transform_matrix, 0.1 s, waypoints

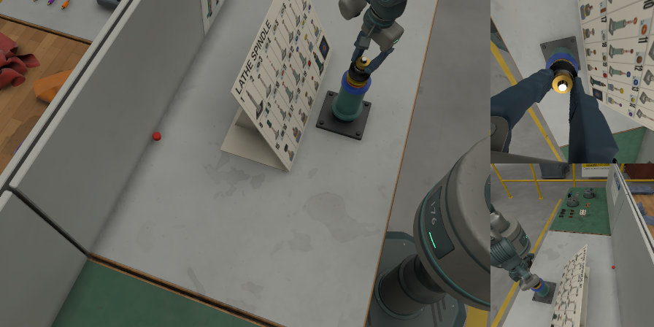R 312 -421 252, 8 -8 -99, 67 -73 12, 32. Base. Camera 591 341 1116, 0 -46 -89, -100 -2 1
matrix: 0.736 0.673 0.080 0.312 0.677 -0.731 -0.084 -0.421 0.002 0.116 -0.993 0.252; gripper: 0.032
base: 0.000 0.000 0.000

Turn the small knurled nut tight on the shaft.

matrix: 0.997 -0.078 -0.014 0.300 -0.079 -0.990 -0.121 -0.425 -0.005 0.122 -0.993 0.251; gripper: 0.025
